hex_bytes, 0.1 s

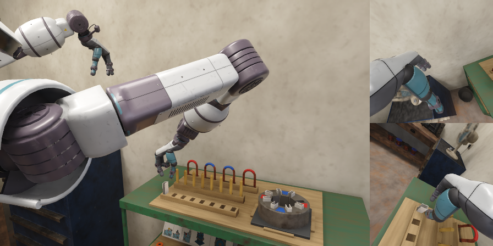R -97 454 1060, 1 100 0, -83 1 55, 17, tips 21 32 153, 23 84 155, 9 54 93. L -415 -10 1266, 0 100 0, -30 0 -95, 119, tips 21 14 152, 30 -130 154, 6 -130 154. Base. Camera 582, -1 20 98, 100 3 0

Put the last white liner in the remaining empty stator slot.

8048068247FD803808DC0800800800800800800800800800800800800800800800000800800800800800800800800800800800800
